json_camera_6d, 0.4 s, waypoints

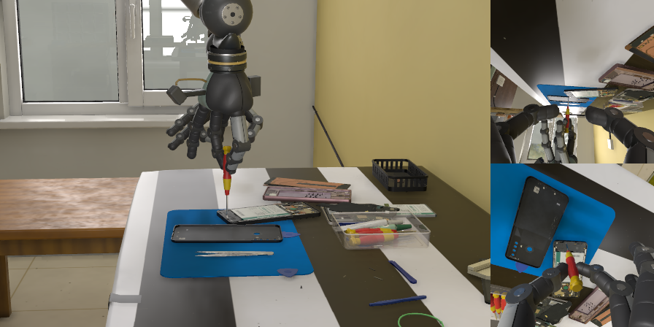R -29 -4 1141, -1 95 32, -52 -27 81, 5, tips 0 -12 144, 23 78 145, 0 11 146, -23 78 145. L -34 -38 1350, 3 85 -53, 100 -1 5, 29, tips 0 24 129, 23 -102 129, 0 -23 131, -23 -103 129. Base. Camera 1051, 0 -97 -22
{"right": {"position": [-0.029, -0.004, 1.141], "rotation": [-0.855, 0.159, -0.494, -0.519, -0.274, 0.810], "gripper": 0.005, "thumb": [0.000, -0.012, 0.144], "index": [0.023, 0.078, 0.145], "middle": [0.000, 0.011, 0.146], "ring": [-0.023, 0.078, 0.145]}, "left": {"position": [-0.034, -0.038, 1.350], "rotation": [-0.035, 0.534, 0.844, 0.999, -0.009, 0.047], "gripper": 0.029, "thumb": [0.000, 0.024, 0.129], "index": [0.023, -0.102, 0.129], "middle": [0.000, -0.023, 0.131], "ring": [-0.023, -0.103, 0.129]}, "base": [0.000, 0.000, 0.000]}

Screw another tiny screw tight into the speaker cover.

{"right": {"position": [-0.028, -0.003, 1.140], "rotation": [-0.961, -0.012, 0.276, 0.267, -0.302, 0.915], "gripper": 0.000, "thumb": [0.000, 0.006, 0.136], "index": [0.023, 0.078, 0.145], "middle": [0.000, -0.018, 0.130], "ring": [-0.023, 0.078, 0.145]}, "left": {"position": [-0.034, -0.038, 1.350], "rotation": [-0.036, 0.533, 0.846, 0.999, -0.009, 0.048], "gripper": 0.029, "thumb": [0.000, 0.024, 0.129], "index": [0.023, -0.102, 0.130], "middle": [0.000, -0.023, 0.131], "ring": [-0.023, -0.103, 0.129]}, "base": [0.000, 0.000, 0.000]}
